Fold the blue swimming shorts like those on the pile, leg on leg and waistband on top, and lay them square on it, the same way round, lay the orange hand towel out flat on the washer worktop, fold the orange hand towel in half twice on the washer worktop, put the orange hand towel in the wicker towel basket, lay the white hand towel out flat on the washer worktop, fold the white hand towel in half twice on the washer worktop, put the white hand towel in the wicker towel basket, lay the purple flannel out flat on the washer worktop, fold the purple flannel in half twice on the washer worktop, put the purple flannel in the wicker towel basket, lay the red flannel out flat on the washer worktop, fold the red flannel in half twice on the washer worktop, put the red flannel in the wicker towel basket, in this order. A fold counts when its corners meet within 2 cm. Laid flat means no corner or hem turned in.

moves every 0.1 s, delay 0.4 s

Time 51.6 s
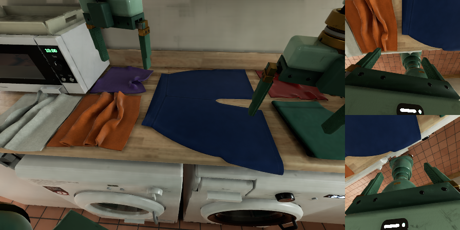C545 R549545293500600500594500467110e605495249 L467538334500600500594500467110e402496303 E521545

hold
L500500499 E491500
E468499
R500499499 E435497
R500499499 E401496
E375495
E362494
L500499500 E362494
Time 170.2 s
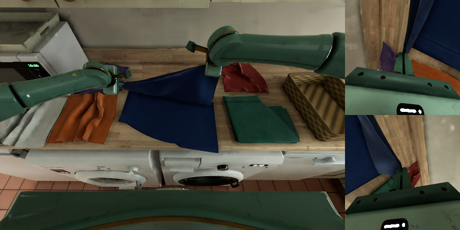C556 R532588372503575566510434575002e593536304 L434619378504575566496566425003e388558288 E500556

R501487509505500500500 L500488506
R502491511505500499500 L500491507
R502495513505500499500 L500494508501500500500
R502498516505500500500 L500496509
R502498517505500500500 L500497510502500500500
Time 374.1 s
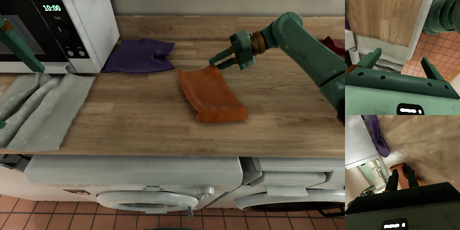C552 R531569364416554499554584500024e594550295 L433539293500599510501510401108e371501254 E500552

R505499499
hold
hold
hold
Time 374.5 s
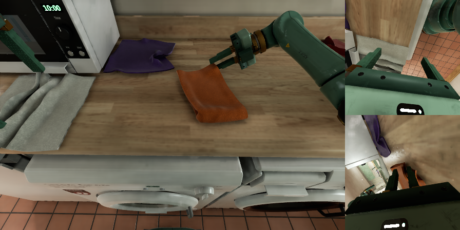C552 R531568364416554499554584500024e594550295 L433539293500599510501510401108e371501253 E500552

R501500500498496500497
R501500501495493501500e475496513
R500501502494492501496
R500503501494492500500
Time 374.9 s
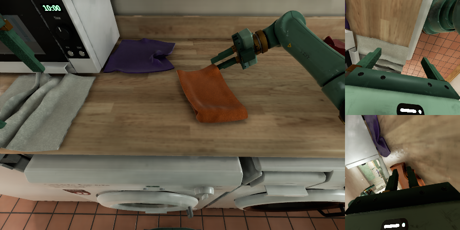C552 R532568364416554499554584500024e595549295 L433539293500599510501510401108e371501253 E500552

R500501500497494499500
R500500499
hold
R500500499500500500494
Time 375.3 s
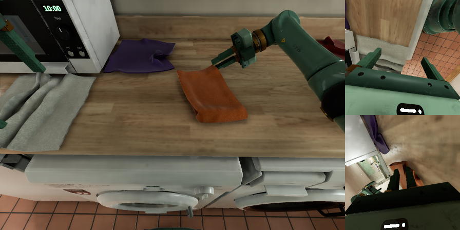C552 R533569365416552486553585499018e583546301 L433539293500599510501510401108e371501254 E500552

hold
R500499500500500500488
hold
R500499499
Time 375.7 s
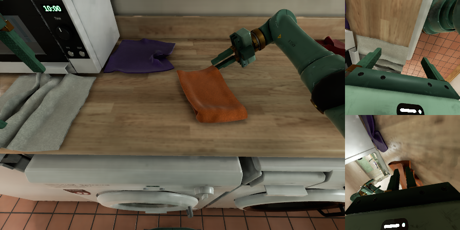C552 R533570365417553484554584500012e580545302 L433539293500599510501510401108e371501254 E500552

hold
hold
hold
R499496499e499503500
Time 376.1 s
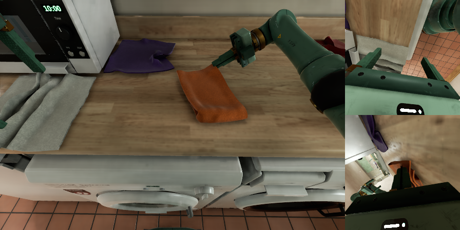C552 R533569365417553484553584500003e580544302 L433539293500599510501510401108e371501254 E500552

R497491498e500503501
R495488498e501501500
R495487498e501499500
R496488498e500499500
R497489498
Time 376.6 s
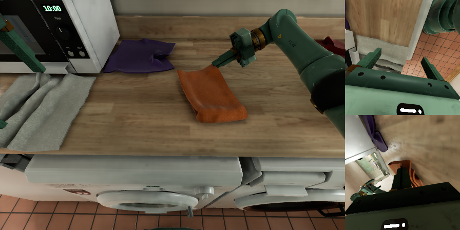C552 R533568365417553484554584500003e580545302 L433539293500599510501510401108e371501254 E500552

R498494498
hold
hold
hold
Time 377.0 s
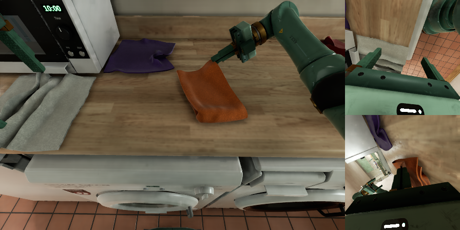C552 R531563364417553484554584500003e580545302 L433539293500599511501511401108e371501254 E500552

R501504500
R503509500
R504512499e498509500
R505511499e497510500
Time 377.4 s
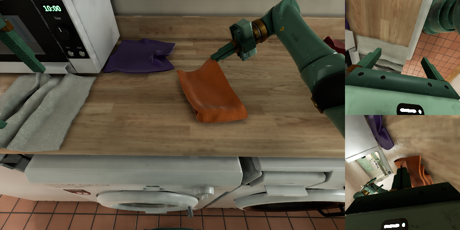C552 R531563364417553484554584500003e581545302 L433539293500599510501510401108e371501254 E500552

R503509499
R502507500
hold
hold
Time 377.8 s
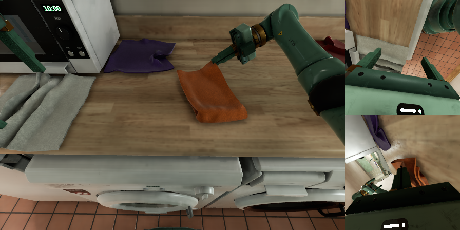C552 R532567364417553484553585500003e580548301 L433539293500599510501510401108e371501254 E500552

hold
R499498499499500500511
R498496499499500500515
R498496499
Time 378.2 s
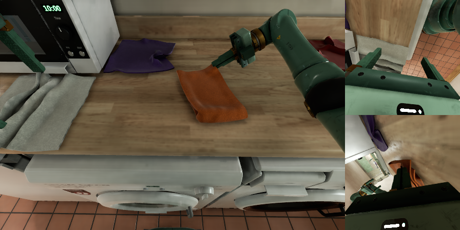C552 R533569364417553484554584500003e579549301 L433539293500599511501511401108e371501254 E500552

R498496499
R496498498
R493499497
R492500496
R493500496
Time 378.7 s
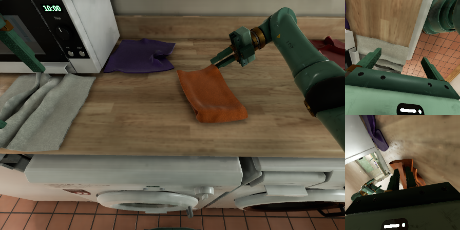C552 R532568364417553484554584499018e579548301 L433539293500599510501510401108e371501254 E500552

R494500497
R496500497
R498499498
hold
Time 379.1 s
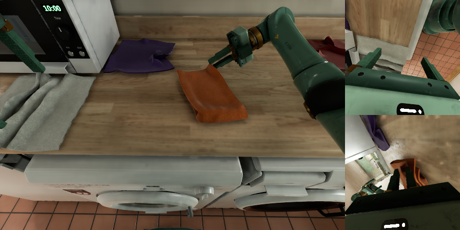C552 R529568363417553484554584499018e580550301 L433539293500599510501510401108e371501254 E500552

hold
hold
R499497500501500500508
R499494501501500500518
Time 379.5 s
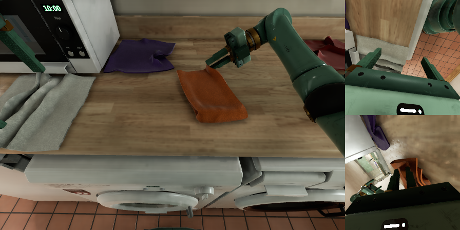C552 R528568362417553484554584499018e580551300 L433539293500599510501510401108e371501254 E500552

R499493501500500499500
R498495501500500497500
R498498501501501493500
R498499500502502490500
R498500500503502488500
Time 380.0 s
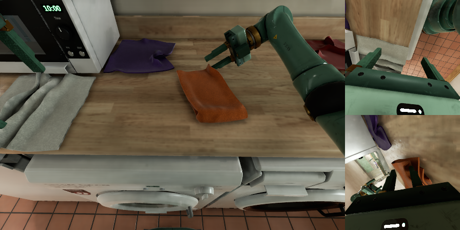C552 R528566363417553484554584500036e580550301 L433539293500599510501510401108e371501254 E500552

R498502500503501487500
R498502500503501486500
R498501500503502486500
R498500499502502487500
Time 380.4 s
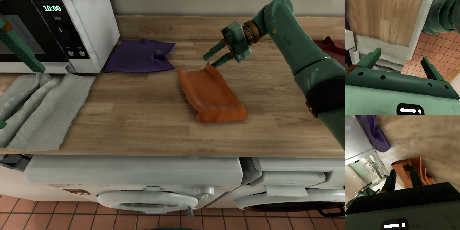C552 R527566363425564487565576501036e580548301 L433539293500599510501510401108e371501254 E500552

R498501499502502487500
R498501500503502487500
R499501500503502487500
R500500499503502487500
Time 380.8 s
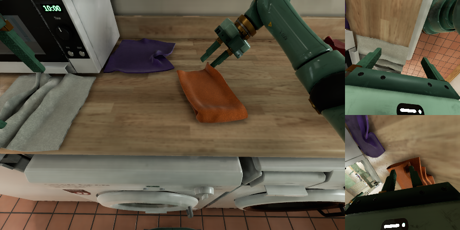C552 R526567363439579492579562501036e580545302 L433539293500599510501510401108e371501254 E500552

R500500499502502487500
R501501500502501490500
R501502500501500493500
R501504499501500496500
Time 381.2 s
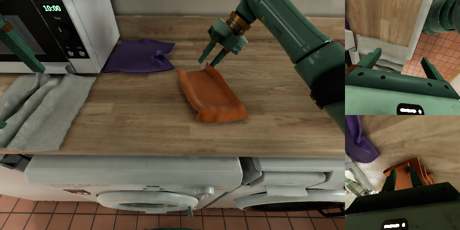C552 R525567363455589497589545501036e578542303 L433539293500599510501510401108e371501254 E500552

R501505499
R501505499
R501504500
hold
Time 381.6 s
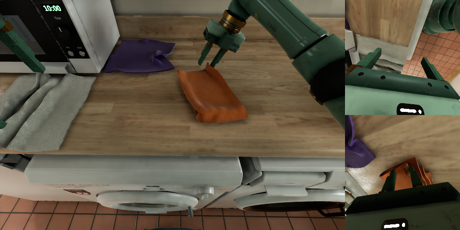C552 R525569363465594500594535501036e577540303 L433539293500599510501510401108e371501254 E500552

hold
hold
R500500499
R500500499500500500491
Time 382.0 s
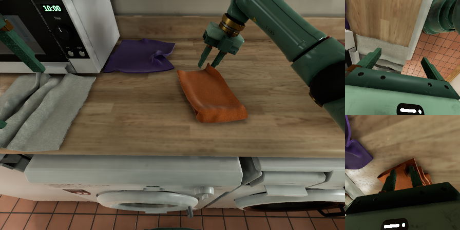C552 R526570363466594500594534501036e577541303 L433539293500599510501510401108e371501254 E500552

R501501499
R502501500500500500489
R503501500
R503501500500500500492
R502501500500500500493
R502501500500500500496
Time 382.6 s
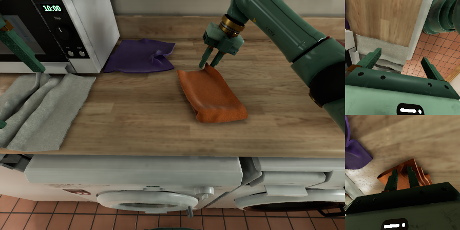C552 R526571363466594500594534501027e577541303 L433539293500599510501510401108e371501254 E500552

R502501499
R502500499
hold
R501499500500500500495
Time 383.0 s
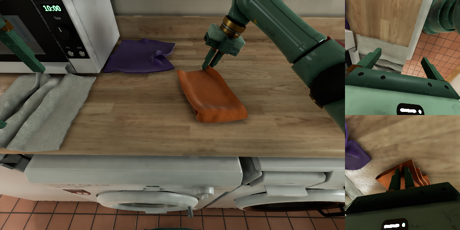C552 R527572364465594500594535501011e578542303 L433539293500599510501510401108e371501254 E500552

hold
hold
hold
hold
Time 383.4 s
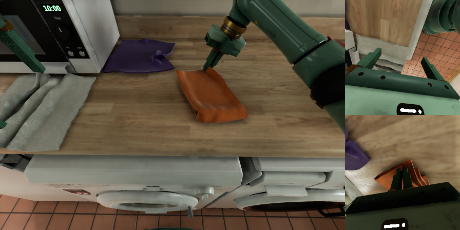C552 R528572364465594500594535501003e578542303 L433539293500599510501510401108e371501254 E500552

hold
R498493493501497500500
R497485487503492500500
R496478481504488500500e510498497
R496475478505486501500
R496475478505485500500
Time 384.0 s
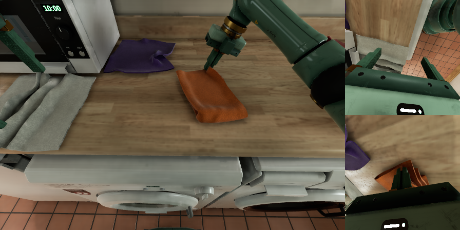C552 R527571363466594500594534502003e579542302 L433539293500599510501510401108e371501253 E500552

R496477479505485500500
R496480481506484501500
R496481482506484502500
R496482483506484502500
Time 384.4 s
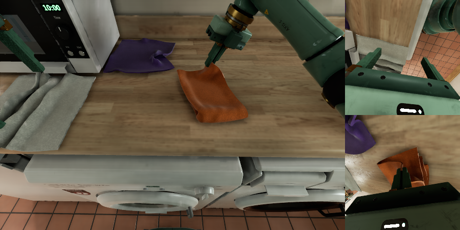C552 R526561354465594501591534523003e584539301 L433539293500599510501510401108e371501253 E500552

R496482483507484502500
R496483484507485502500
R497483484506485502500
R497483484506484502500
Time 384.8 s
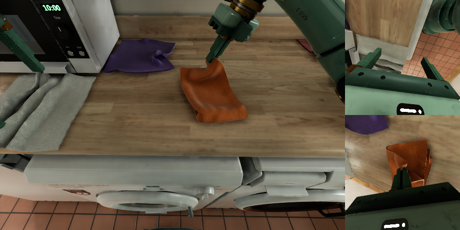C552 R524553346464593501583532546003e587537300 L433539293500599510501510401108e371501253 E500552

R497483485507484502500
R497484485507485502500e500500500
R497486485507485502500
R497487486507485501500
